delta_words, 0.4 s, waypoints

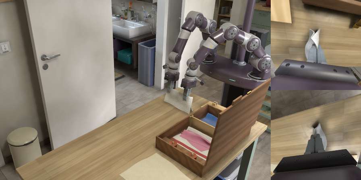R 232 858 1602, -9 99 -8, 76 12 64, 6. L 322 858 1496, -11 99 -8, -76 -13 -64, 6. Base. Camera 953, 0 47 88, 100 0 0

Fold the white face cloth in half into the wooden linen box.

R right 6 up 49 near 26 tipnear 4 ccw 1 tipleft 5 close 1 L right 7 up 49 near 24 tipnear 5 ccw 1 tipleft 5 close 6 B500500500
